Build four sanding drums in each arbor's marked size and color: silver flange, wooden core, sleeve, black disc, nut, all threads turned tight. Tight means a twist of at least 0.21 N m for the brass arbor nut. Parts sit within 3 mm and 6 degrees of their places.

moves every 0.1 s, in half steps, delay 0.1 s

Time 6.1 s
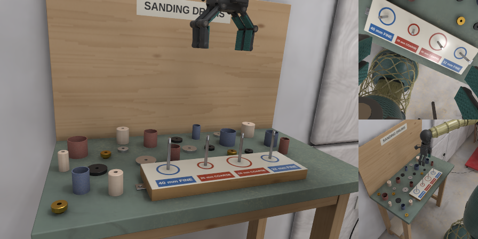C516 R524500404499600501588500548112e641432377

hold
B500500506
R499500498 B500500520
R496500498 B500500538
B500500553
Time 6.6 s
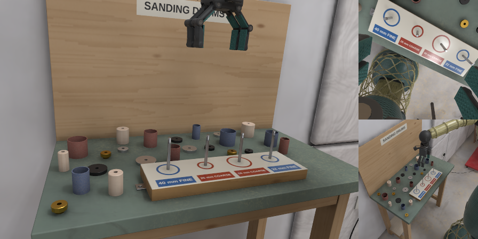C516 R516499401499600500585501553112e634432381

R494500499 B500500560
R496500498 B500500558
B500500548
B500500534
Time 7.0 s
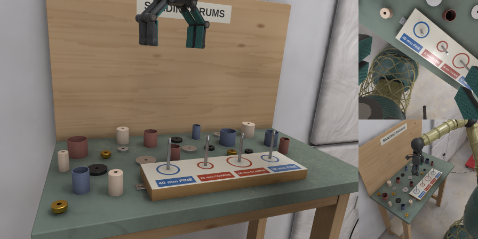C516 R491500388500600500575500566112e611432388

R503498500 B500500515
R507498502
hold
hold
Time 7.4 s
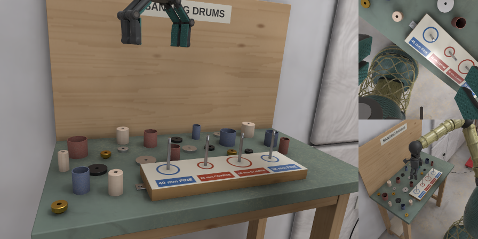C516 R489499386499600500573500568112e608432389

hold
hold
hold
hold
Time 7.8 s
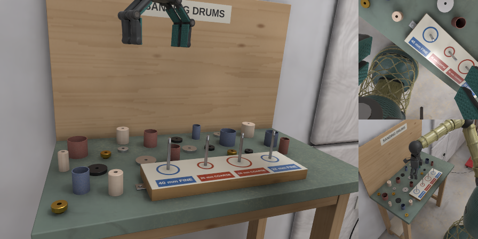C516 R489500386499600500573500568112e608432389

hold
hold
R500492500e500494500
R500482500e500482500
R499468498e500468500
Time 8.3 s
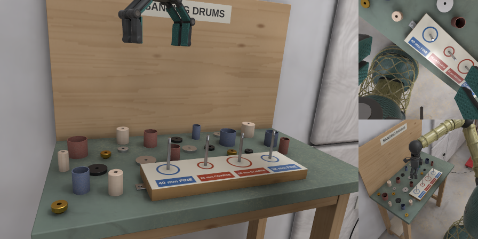C516 R488498387499600500573500568112e608430389

R500458497e500460500
R499450498e500456497
R500450500e500456497
R500452500e500456497
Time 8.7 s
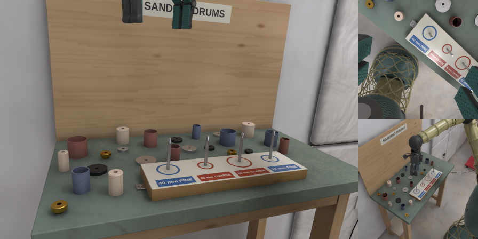C516 R488487386499600500573500568112e609421389

R500456500e500458500
R499458498e500458500
R499460498e500458500
R500458500e500458500
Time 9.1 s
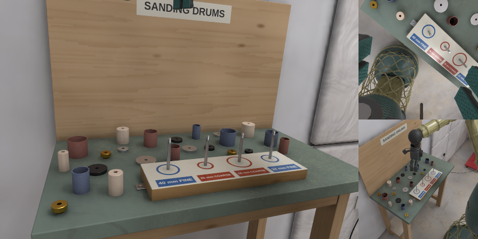C516 R488478386499600500573500568112e608412389

R500458500e500458500
R500460500e500460500
R499462498e500460500
R499460498e500460500
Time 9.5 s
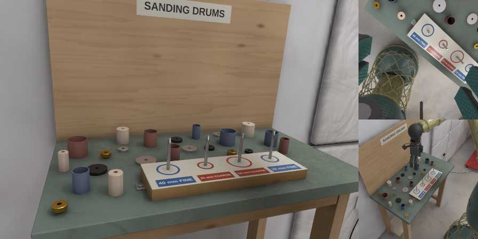C516 R488469386499600500573500568112e609403389

R499462498e500460500
R500462500e501460502
R500464500e500460503
R500474500e501466504
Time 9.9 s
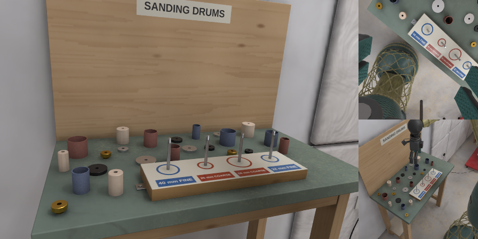C516 R488462386499600500573500568112e608396389

hold
R499498498
hold
hold
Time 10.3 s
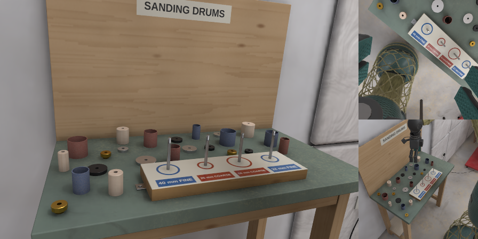C516 R488460387499600500573500568112e608392389

hold
R503512508500502500460
R507530517500504500460
R514554532500506500460
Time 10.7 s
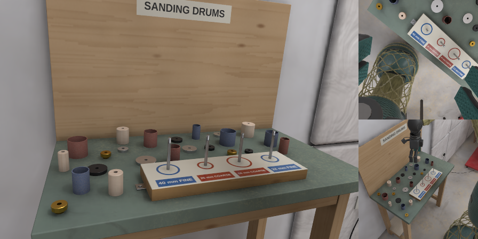C516 R489463388499600500574500567103e609393390

R519572546500508500460e511526529
R519582553500510500500e512532536
R520586555500512500500e512532533
R521586552500512500500e510532530
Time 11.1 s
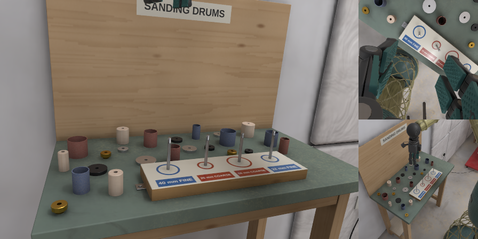C516 R493480399500600500579500561063e611399397

R519584550500510500500e508532529
R521586552501510502500e506530528
R520588555501510502500e506532528
R522586553500510500500e501534529
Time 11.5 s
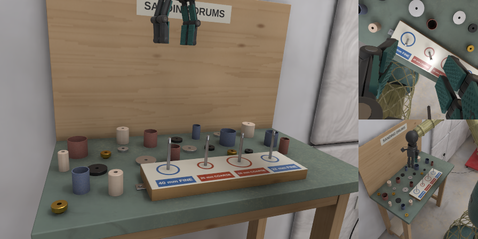C516 R498499411499600500584501555063e612406403

R522586553502510499500e501536529
R522586553502512499500e498536528
R521586552500512500500e497536527
R519586553501510502500e497536527
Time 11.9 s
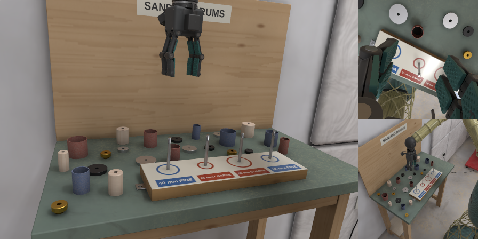C516 R502516422500600500587500548063e612412408

R519586553501510502500e494536526
R521586552501512502500e494538526
R522588553502512499500e493542528
R521586552502510499500e492542526
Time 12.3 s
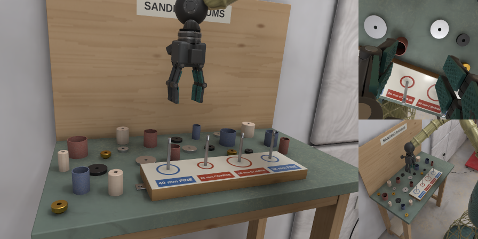C516 R507538435500600500592500540063e611423416

R518582551501510502500e491542524
R516576543501510502500e490538520
R514566532503508500500e487532517
R507546517
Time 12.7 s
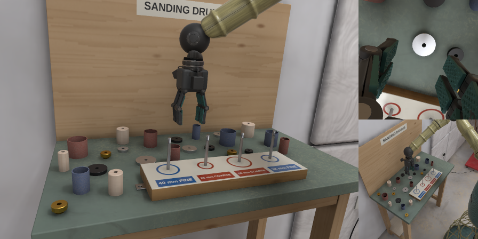C516 R510555445499600500594500534063e608432421

R502528506500502500500
R500512500
hold
hold
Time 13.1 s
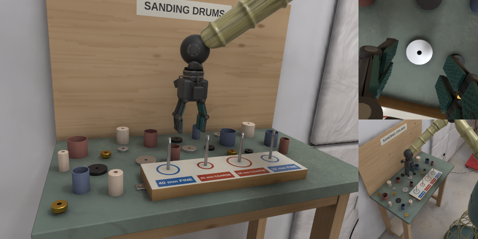C516 R511559446499600500594501533063e607433421

hold
hold
R499498498
R498498497
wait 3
R503508500
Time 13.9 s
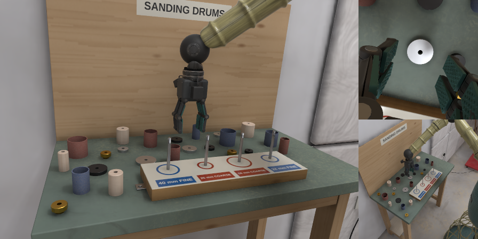C516 R510559445499600500594501533063e607433421

R506522501
R504542499
R502554499e484526512
R500554500e485528513
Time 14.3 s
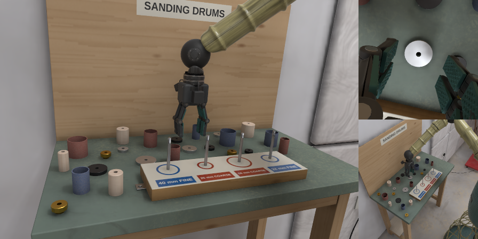C516 R511563446499600500594501533063e605435422

R500544500e487522509
R500528497e489514505
R500518497
R499508498
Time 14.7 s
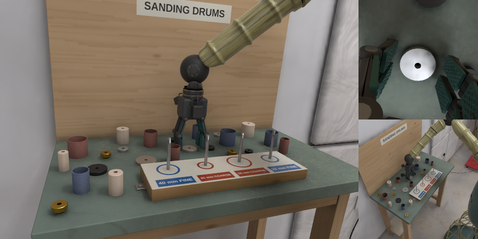C516 R511574446500600500594500533063e602440425

hold
R500498500
hold
hold
hold
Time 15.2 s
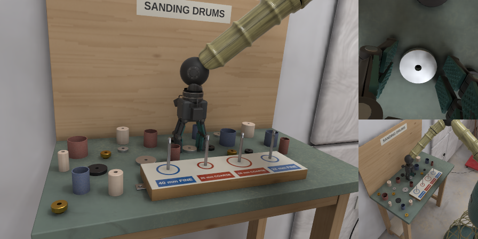C516 R511574446499600500594501533063e602441425

R500500500500500500474
hold
hold
R499498498
hold
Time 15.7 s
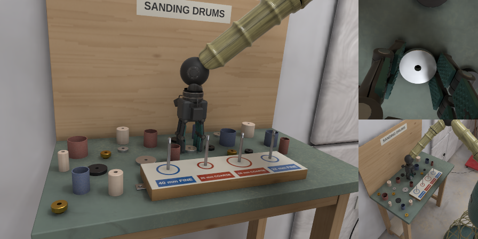C516 R511575446499600500594501533044e602441425

hold
R499490498
R499476498500500500490
R494456485
R486438463e510462483
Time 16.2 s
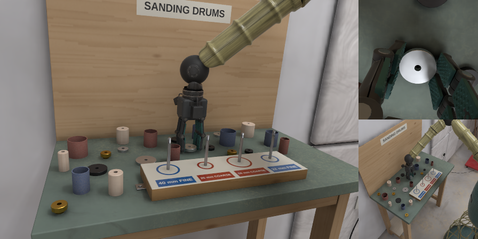C516 R511572446499600500594501533044e603439424

R476430441e500456480
R469440424e486454478
R463448416e474454474
R461454412e471458474
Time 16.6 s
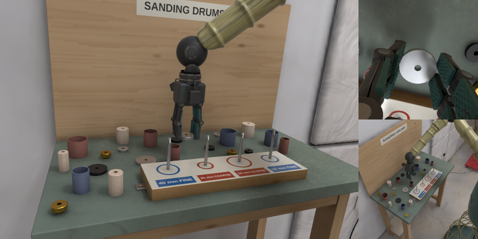C516 R506558432499600501594501533044e601427418

R462454411e471460474
R462454411e468460474
R464458417e468464474
R470464428e472470476
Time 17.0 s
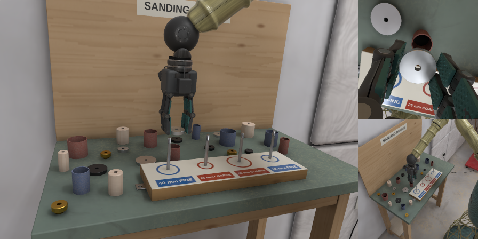C516 R498548413499600501594500533044e594418412

R477474445e480478483
R485482466e487486489
R493490480e494494495
R497496492500500500500e499500498
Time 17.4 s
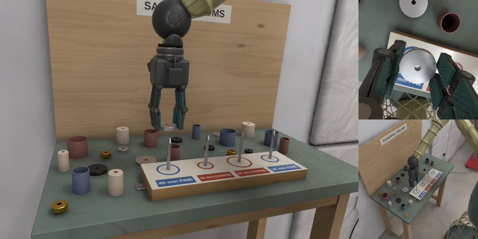C516 R493543402499600500594501533044e590415409

hold
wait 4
R500500500
hold
hold
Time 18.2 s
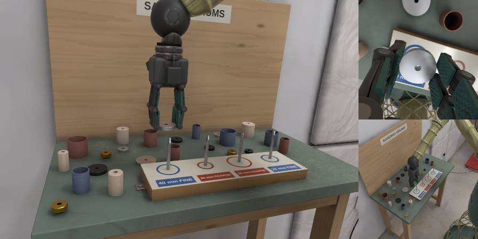C516 R493543402499600500594500533044e590415409

R507504485
R512508472
R514512468
R512514472
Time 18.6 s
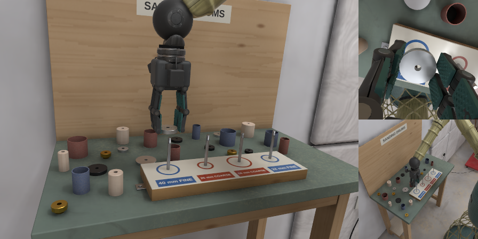C516 R495545398499600501594501533044e590413408

R505516484
R501516494e493510508
R499524498
R500538500
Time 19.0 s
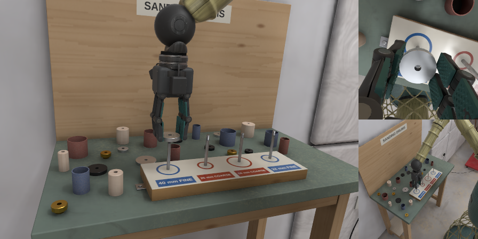C516 R496549396499600500594500533044e587414409

R500554500
R500564500e465530513
R500564500e465532513
R500556500e467526509
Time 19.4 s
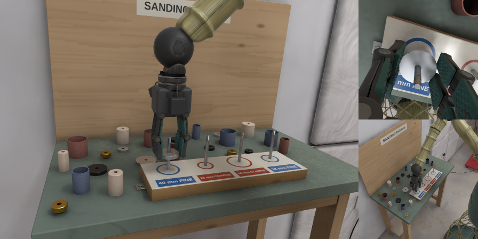C516 R496560396500600500594500533044e582418410

R500538500e476518505
R500522500
R500508500
hold
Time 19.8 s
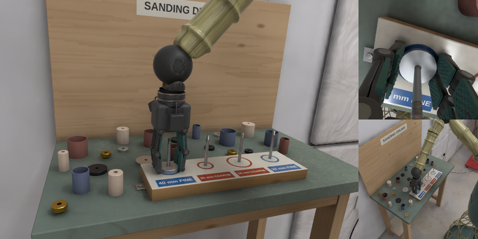C516 R496567396499600500594501533044e577423412

hold
R500502500500500500515
hold
hold
hold
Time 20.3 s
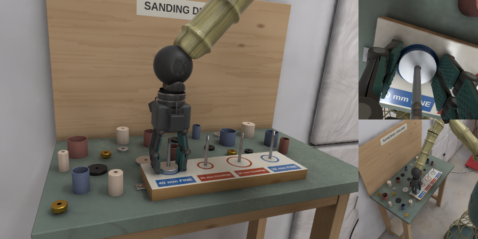C516 R496568396499600500595500533059e577423412

hold
hold
R497482502
R491468511500500500495
R472462540e520504507
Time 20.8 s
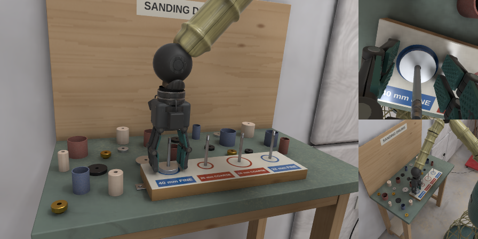C516 R495564397499600500594501533059e578421411

R452468570e509522516
R441480588e496532518
R437488593e483536517
R437488593e477538517
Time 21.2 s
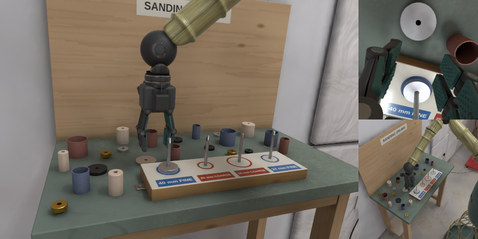C516 R483559414500600500594500533054e578428415

R437488593e473538514
R436490592e467540512
R435490594e463542510
R436490592e459544508
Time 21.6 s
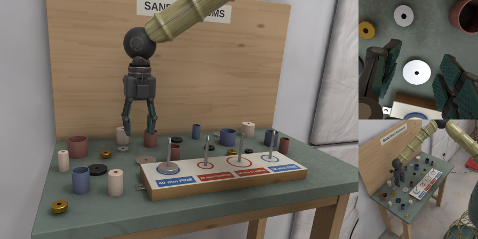C516 R470556435500600500594500533054e571437418

R437492590e454546504
R441496582e452546503
R452504570e457544502
R469512545
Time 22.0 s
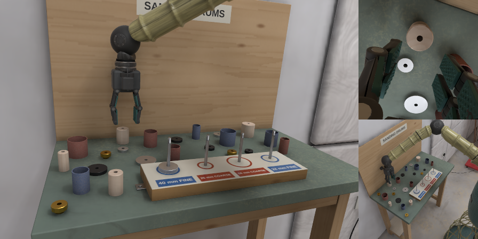C516 R458555453500600499594500533054e561447419

R485518521
R496512505
hold
hold
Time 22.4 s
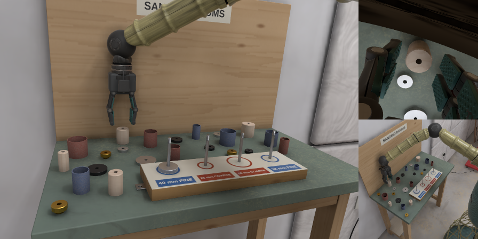C516 R456558455499600500595501533054e559450419

hold
R502514499
R503528498
R502540496
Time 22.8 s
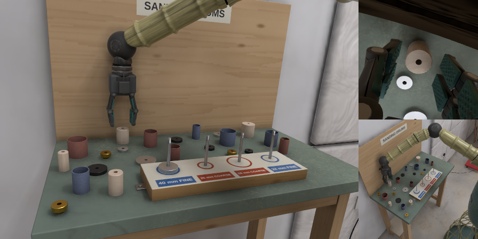C516 R456560455499600500595500533054e559450419

R499544498
R499538498
R500524500e501516504
R502510499
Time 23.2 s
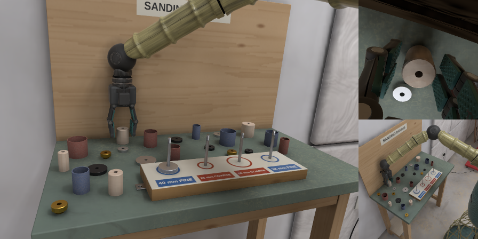C516 R456569455499600500594500533054e557455420

hold
hold
hold
hold
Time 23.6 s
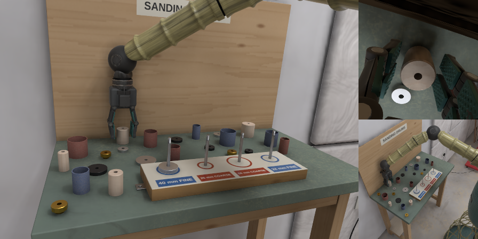C516 R456569455499600500595500533054e557456420

R500498500500500500474
hold
R499500498
hold
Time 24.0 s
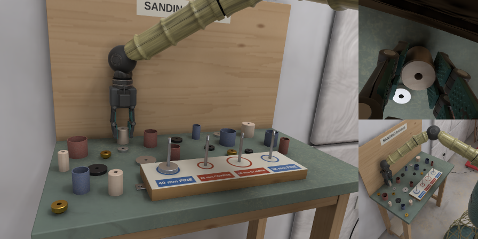C516 R456569455499600500595501533036e557456420

R499498498
R502484496
R507466490500500500490
R524452465
R541444440e551434495
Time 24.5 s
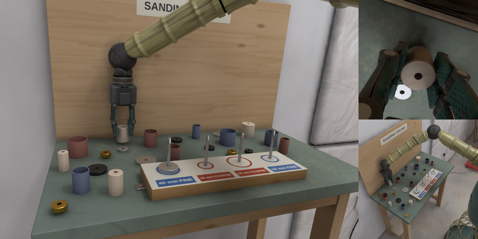C516 R457565453499600500595501533036e560449419

R553448424e561432495
R559454418e560432491
R560460416e558436488
R561460414e557440486
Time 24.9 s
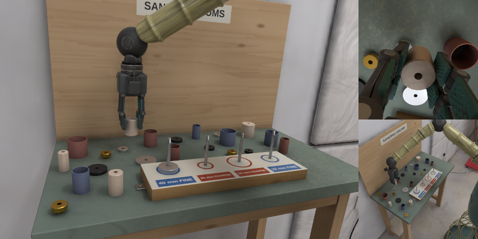C516 R467555439499600501595501533036e570438418

R561460414e554442483
R561460414e550444481
R561462414e551446478
R557462416e548450477
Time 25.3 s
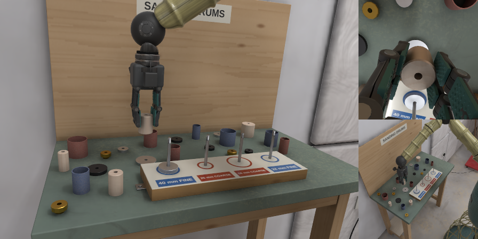C516 R482546419499600501594501533036e584422413

R552466425e542458479
R543470437e536466481
R531480455e528476487
R519486471e517486493
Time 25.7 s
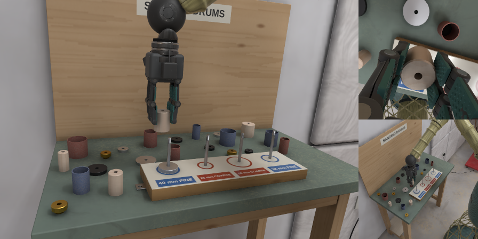C516 R491540405499600501594501533036e591415409

R508494487
hold
hold
R503500488
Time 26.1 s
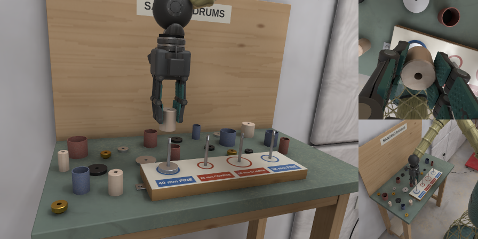C516 R494538401499600500595501533036e593413408

R508504474
R508508470
R505512476
R503514488
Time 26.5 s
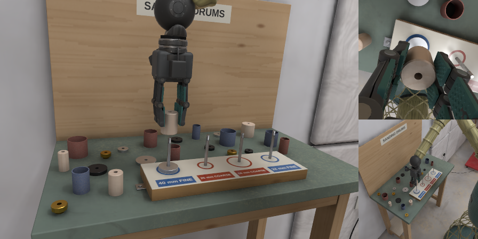C516 R495540396499600501594501533036e592411407

R502516496e495508506
R500522500e491512509
R500532500e486514508
R499548498e474518509
